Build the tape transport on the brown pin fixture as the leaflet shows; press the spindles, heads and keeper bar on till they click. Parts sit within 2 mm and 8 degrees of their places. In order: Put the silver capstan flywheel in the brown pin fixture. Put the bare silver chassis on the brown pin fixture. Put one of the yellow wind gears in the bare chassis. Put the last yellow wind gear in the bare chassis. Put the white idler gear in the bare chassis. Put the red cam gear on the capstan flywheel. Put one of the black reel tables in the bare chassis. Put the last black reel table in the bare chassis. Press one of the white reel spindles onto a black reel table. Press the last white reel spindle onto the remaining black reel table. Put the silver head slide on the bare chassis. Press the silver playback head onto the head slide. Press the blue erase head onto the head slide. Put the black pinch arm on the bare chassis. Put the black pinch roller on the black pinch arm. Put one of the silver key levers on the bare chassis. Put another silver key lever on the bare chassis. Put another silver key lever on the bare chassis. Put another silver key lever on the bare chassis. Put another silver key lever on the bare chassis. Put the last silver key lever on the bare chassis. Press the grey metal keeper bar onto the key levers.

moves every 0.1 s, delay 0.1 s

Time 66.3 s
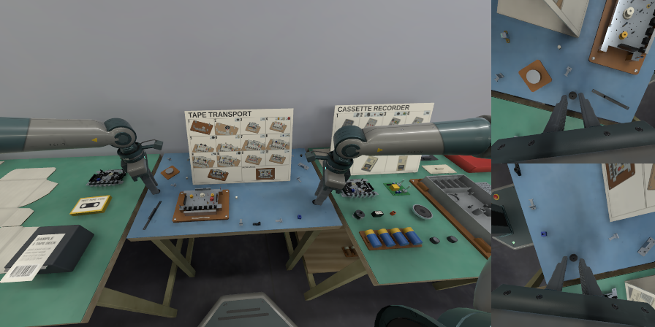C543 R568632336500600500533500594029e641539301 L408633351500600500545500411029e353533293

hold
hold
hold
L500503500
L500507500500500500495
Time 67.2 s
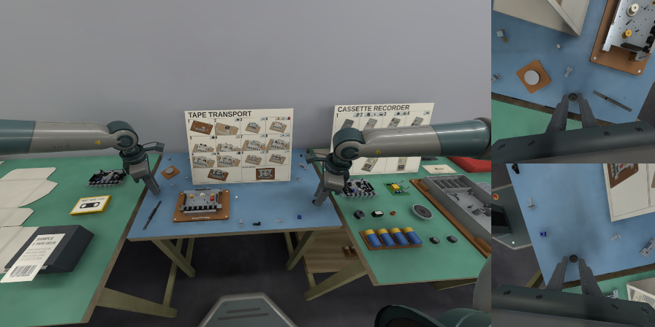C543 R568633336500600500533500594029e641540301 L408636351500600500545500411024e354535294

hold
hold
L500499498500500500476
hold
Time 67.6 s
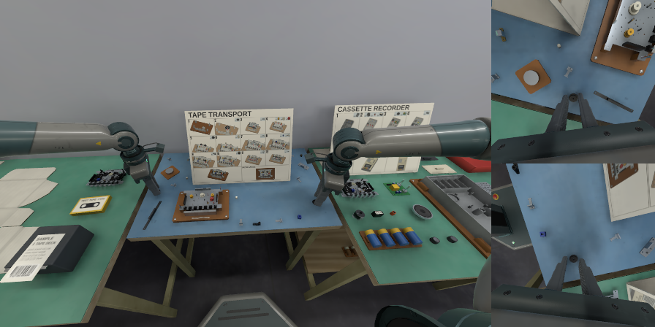C543 R567633336500600500533500594029e641540301 L408636351500600500545500411022e353535294

hold
hold
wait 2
L500488500
L501475499
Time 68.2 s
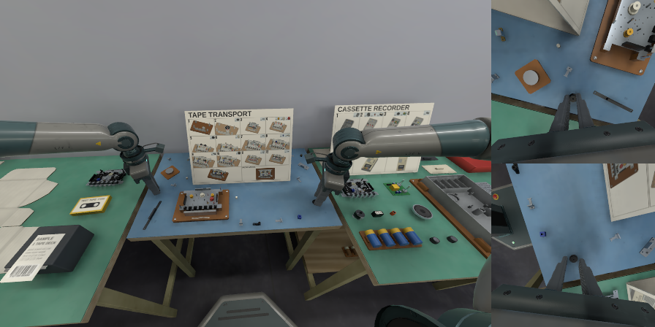C543 R568633336500600500533500594029e641540301 L408636351500600500545500411016e353535294

L505462498
L512458496
L531465492e513479510
R500499499 L551477487e523480522
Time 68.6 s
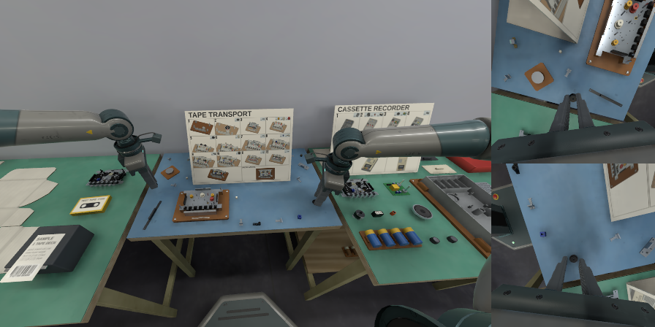C543 R568633336500600500533500594029e641540302 L412623350500600500545500411016e354529293

L566487484e532482532
L572493483e537488537
L572495482e539490537
L568496482e542490536
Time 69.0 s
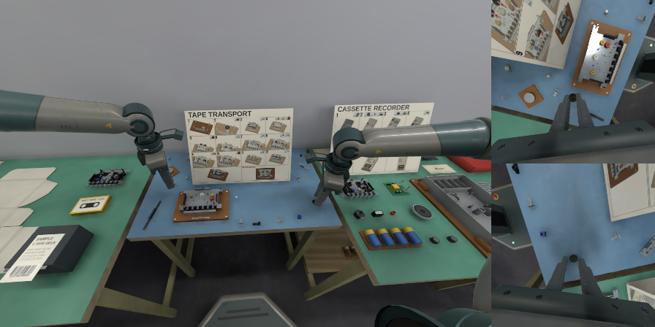C543 R567633336500600500533500594029e641540301 L435619344499600500545500411016e366523304

L556499485
L542502489
L524509493
L511513496
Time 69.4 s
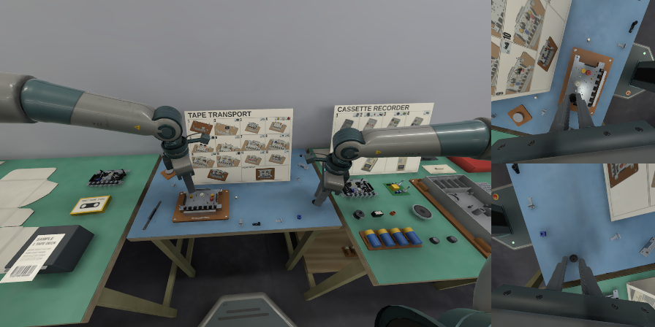C543 R567633336500600500533500594029e641540301 L451620340499600500545500411016e377522313

L502511498
hold
hold
hold
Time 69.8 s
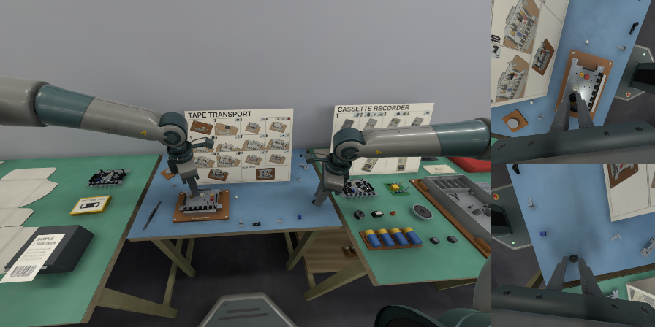C543 R567633336500600500533500594029e641540301 L452623340500600500545500411016e378524314

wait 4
L500500499
L500502498
L499504498
L499505499
L499506499
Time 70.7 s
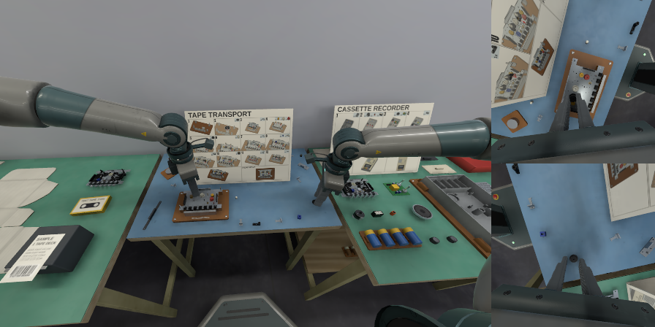C543 R567633336500600500533500594029e641540301 L452624340500600500545500411016e378524314

L500506499
L500506499
L500505499
L499506499
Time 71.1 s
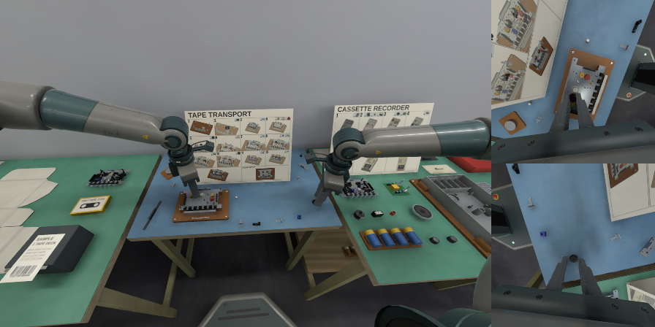C543 R567633336500600500533500594029e641540301 L452627340500600500545500411016e378526315

hold
L499503499
L500500499
hold
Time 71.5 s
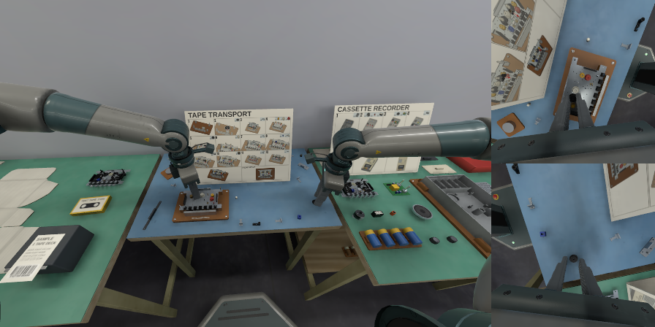C543 R567633336500600500533500594029e641540301 L452628340500600500545500411016e378527315

L500499499
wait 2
L499499499500500500510
L499499499500500500504
hold
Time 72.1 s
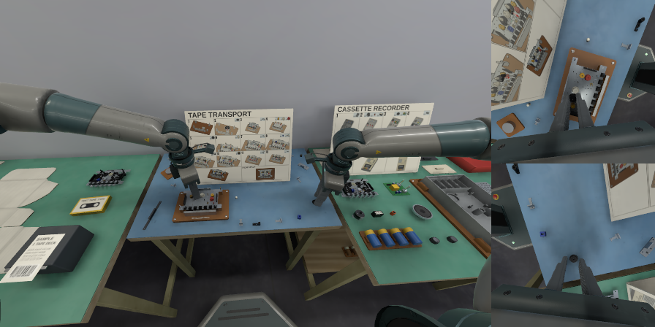C543 R567633336500600500533500594029e641540301 L452628339500600499545500411026e378527315

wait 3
L500499499
hold
hold
R499503500 L500489499e500492498
R498506500500501500495 L497477499e498485494
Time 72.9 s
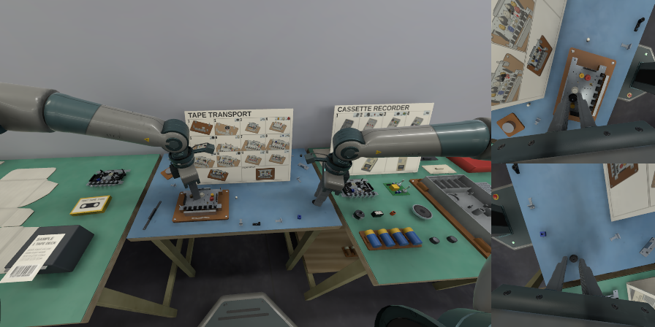C543 R567633336500600500533500594029e641540301 L452628340500600500545500411020e378526315

R498508500 L485467498
R499507500 L471464496
R499505499 L454466493
R499502499500500499476 L442470492
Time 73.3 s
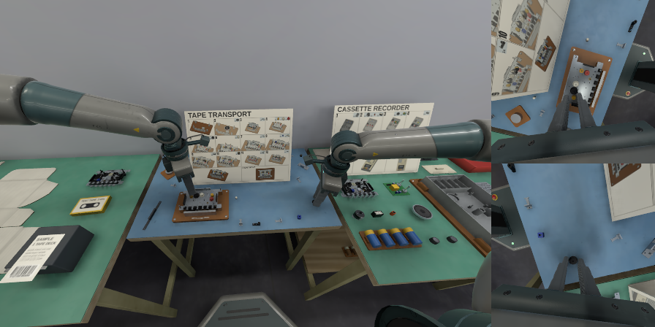C543 R567636336500600500534500594024e640541302 L448619339500600500545500411020e373521310

L435474491e452498449
L433476491e455500447
L433476491e459503447
L433475491500500501500e464505448
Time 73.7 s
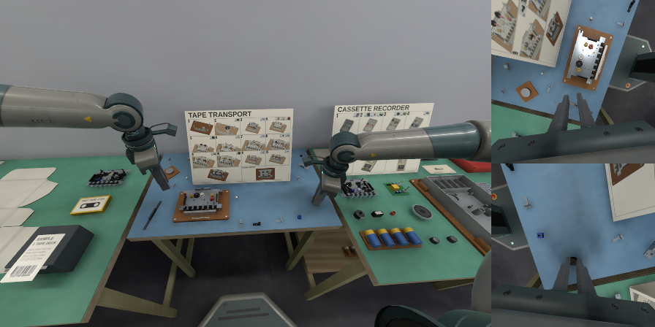C543 R567636336500600500534500594015e640541303 L427609337501600500545500411020e357520293

L433475492
L433475492
L435476492
L439478492
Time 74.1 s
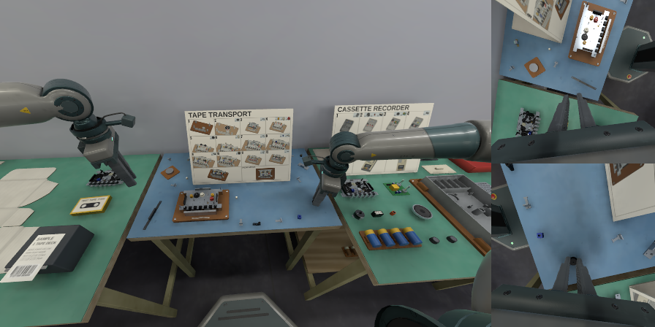C543 R567636336500600500534500594015e640541303 L401600335501600500545500411020e342524270

L451484494e487509471
L464492496e492506481
L479502498
L491509499
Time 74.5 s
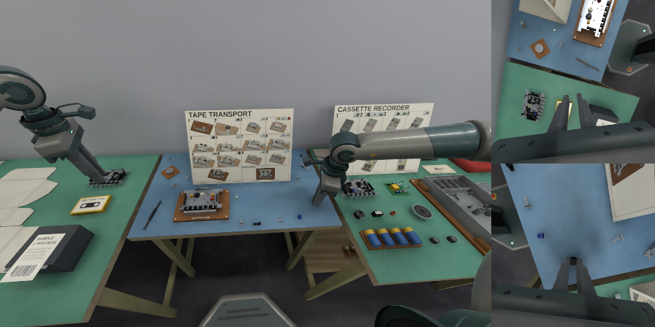C543 R567636336500600500534500594015e640541303 L385595333501600500545500411020e338527261

L497509499
L500505499
hold
hold
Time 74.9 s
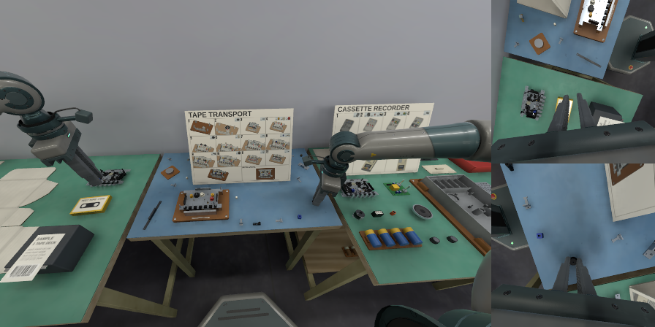C543 R567636336500600500534500594015e640541303 L383598333500600500545500411020e337528261

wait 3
L501499499
hold
hold
R500488499
R500477499e501487497
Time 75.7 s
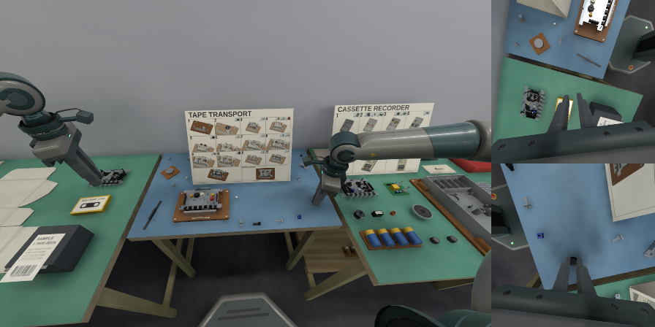C543 R567635336501600500534500594015e640541303 L383598333500600500545500411020e337528261

R497465499e500481497
R491461499e496478501
R473466500
R454476501500500500500
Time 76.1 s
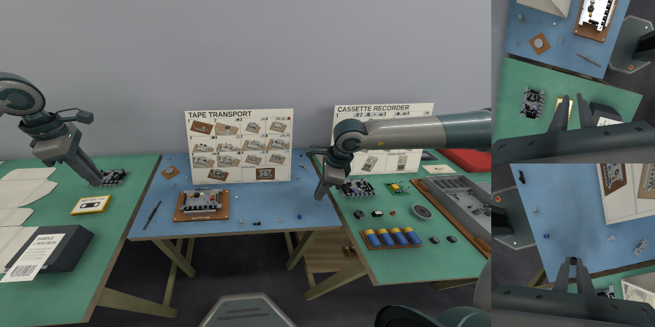C543 R564623337500600500534500594015e639534303 L383598333500600500545500411020e337528262

R438487501
R431494501e443488549
R429497501e438490547
R429498501e435491543
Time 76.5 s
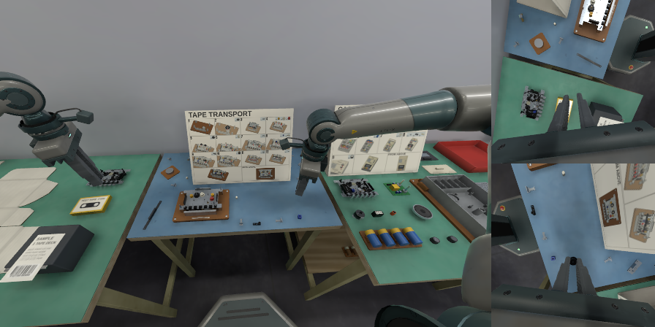C543 R544620337501600500534500594015e626531315 L383598333500600500545500411020e338528261

R429498501e433496539
R428497501e433496534
R429498500e430499530
R429498500e431499525
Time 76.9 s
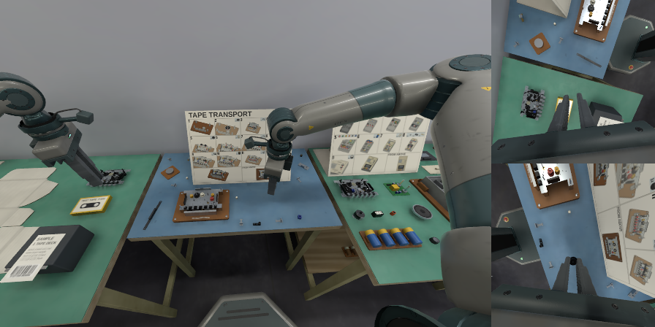C543 R516620338501600500534500594015e597527333 L383598333500600500545500411020e338528261

R429498501e431501521
R429497501e431501516
R429497501
R430498501
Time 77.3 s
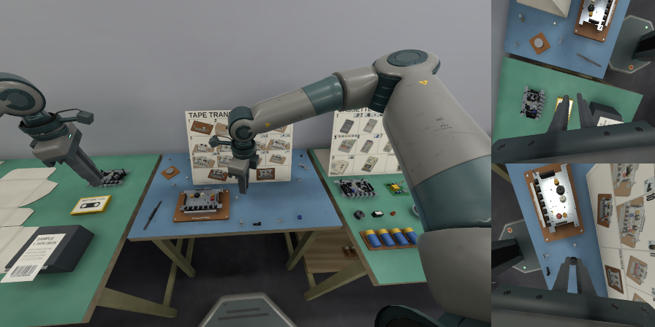C543 R494619339501600499534500594015e578527338 L384598333500600500545500411020e338528261

R432498501
R437498501
R449500500
R463503500
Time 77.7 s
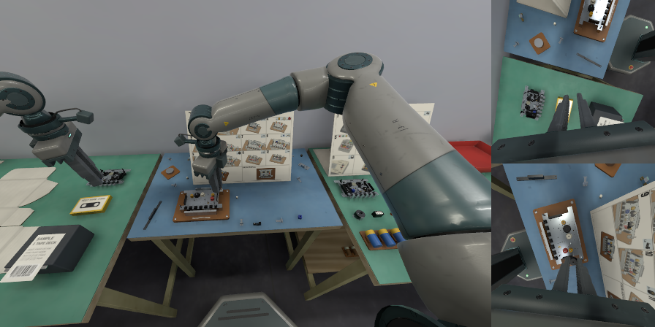C543 R469619340501600499534500594015e551529341 L384598333500600500545500411020e338528261

R480509499
R493513500 L502498499
R499511499
hold
